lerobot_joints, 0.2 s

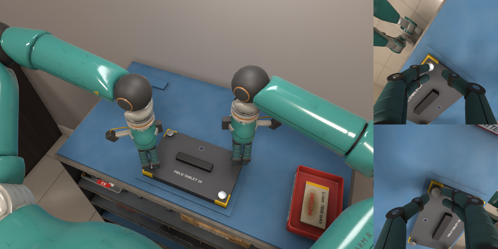R joints 121 60 -72 108 103 -93 -128, 471 -98 71, -1 0 -100, -91 -42 1, 24, tips 0 -21 146, 12 20 147, -12 20 146. L joints 139 66 -90 130 -70 78 124, 373 99 69, 1 -1 -100, 82 57 0, 23, tips 0 21 145, 12 -20 146, -12 -20 147. Torso joints 356. Base. Camera 64 -163 700, 55 27 -79, 41 -91 -4
{"right_j1.pos": 121.1, "right_j2.pos": 59.7, "right_j3.pos": -72.4, "right_j4.pos": 108.2, "right_j5.pos": 103.1, "right_j6.pos": -93.2, "right_j7.pos": -128.3, "right_grip.pos": 19, "right_thumb_x.pos": 0.0, "right_thumb_y.pos": -21.3, "right_thumb_z.pos": 145.6, "right_index_x.pos": 11.5, "right_index_y.pos": 20.0, "right_index_z.pos": 147.0, "right_middle_x.pos": -11.5, "right_middle_y.pos": 20.1, "right_middle_z.pos": 146.3, "left_j1.pos": 139.2, "left_j2.pos": 66.1, "left_j3.pos": -90.4, "left_j4.pos": 129.6, "left_j5.pos": -69.6, "left_j6.pos": 77.6, "left_j7.pos": 124.0, "left_grip.pos": 18, "left_thumb_x.pos": 0.0, "left_thumb_y.pos": 20.5, "left_thumb_z.pos": 145.3, "left_index_x.pos": 11.5, "left_index_y.pos": -19.9, "left_index_z.pos": 146.4, "left_middle_x.pos": -11.5, "left_middle_y.pos": -19.6, "left_middle_z.pos": 146.7, "t1.pos": 356.0, "forward.pos": 0.0, "left.pos": 0.0, "turn_left.pos": 0.0}

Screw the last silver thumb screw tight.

{"right_j1.pos": 120.1, "right_j2.pos": 59.1, "right_j3.pos": -71.2, "right_j4.pos": 107.3, "right_j5.pos": 102.1, "right_j6.pos": -94.2, "right_j7.pos": -148.5, "right_grip.pos": 19, "right_thumb_x.pos": 0.0, "right_thumb_y.pos": -21.6, "right_thumb_z.pos": 144.9, "right_index_x.pos": 11.5, "right_index_y.pos": 19.9, "right_index_z.pos": 147.1, "right_middle_x.pos": -11.5, "right_middle_y.pos": 20.3, "right_middle_z.pos": 146.3, "left_j1.pos": 141.2, "left_j2.pos": 65.9, "left_j3.pos": -92.1, "left_j4.pos": 131.4, "left_j5.pos": -69.2, "left_j6.pos": 76.3, "left_j7.pos": 145.4, "left_grip.pos": 19, "left_thumb_x.pos": 0.0, "left_thumb_y.pos": 20.4, "left_thumb_z.pos": 145.4, "left_index_x.pos": 11.5, "left_index_y.pos": -19.6, "left_index_z.pos": 146.5, "left_middle_x.pos": -11.5, "left_middle_y.pos": -19.8, "left_middle_z.pos": 146.6, "t1.pos": 356.4, "forward.pos": 0.1, "left.pos": 0.1, "turn_left.pos": 0.0}
